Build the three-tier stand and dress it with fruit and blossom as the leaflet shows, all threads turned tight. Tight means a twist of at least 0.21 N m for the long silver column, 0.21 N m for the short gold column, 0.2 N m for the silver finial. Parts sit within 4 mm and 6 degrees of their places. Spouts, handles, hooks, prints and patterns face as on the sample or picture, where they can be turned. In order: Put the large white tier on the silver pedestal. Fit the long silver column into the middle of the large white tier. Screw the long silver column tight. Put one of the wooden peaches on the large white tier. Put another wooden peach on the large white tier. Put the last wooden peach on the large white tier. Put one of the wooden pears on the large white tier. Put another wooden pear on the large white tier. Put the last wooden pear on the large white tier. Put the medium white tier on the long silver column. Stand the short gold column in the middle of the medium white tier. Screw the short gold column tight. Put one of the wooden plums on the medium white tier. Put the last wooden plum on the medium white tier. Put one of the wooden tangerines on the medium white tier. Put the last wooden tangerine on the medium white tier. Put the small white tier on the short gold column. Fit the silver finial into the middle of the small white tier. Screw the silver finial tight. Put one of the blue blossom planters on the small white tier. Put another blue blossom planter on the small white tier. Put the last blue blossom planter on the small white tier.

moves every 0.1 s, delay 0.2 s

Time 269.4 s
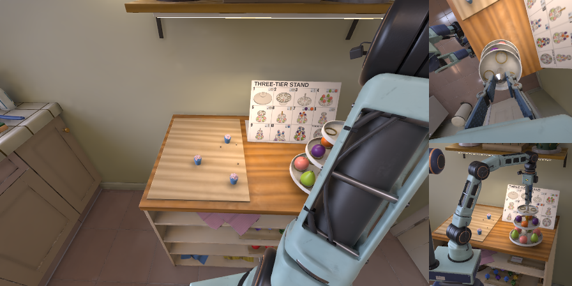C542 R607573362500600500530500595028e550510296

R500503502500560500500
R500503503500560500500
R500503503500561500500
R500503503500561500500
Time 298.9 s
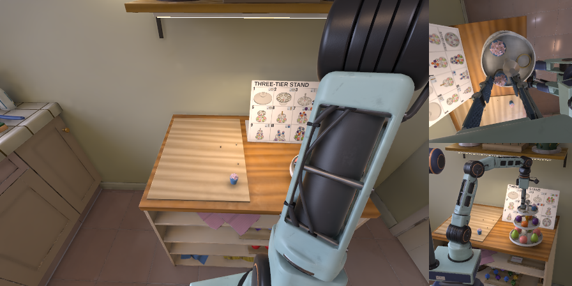C542 R597583368500600501512501401045e541510300

R500496500
R500491500
R500485500
R499481500
R493482498
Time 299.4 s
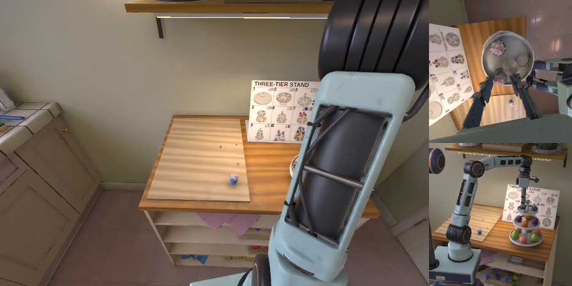C542 R597580368500600501512501401045e541510300

R485487497500499500500
R471499496500496500500
R459510495500491500500
R454520494500482500500
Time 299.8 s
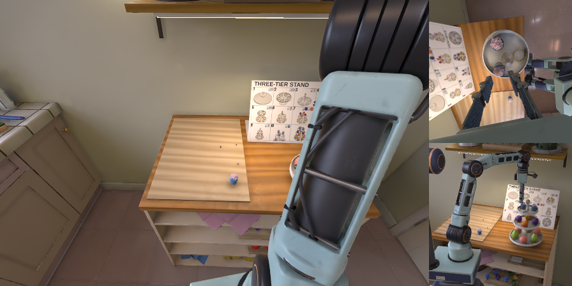C542 R593574367500600501513501401045e540509298

R455528495500474500500
R455532496499470500500
R455533496499467500504
R456534496500466500500
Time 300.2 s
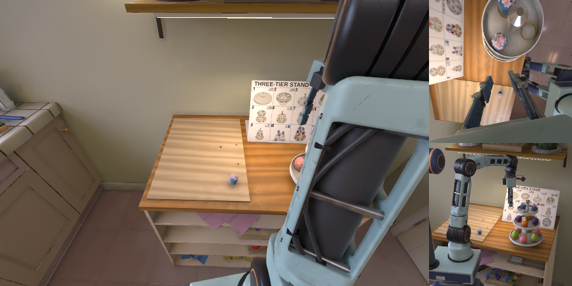C542 R573584365500600501542501409045e534505288

R457534496500467500500
R456534496500466500500
R457534497500466501500
R457535496500466501500
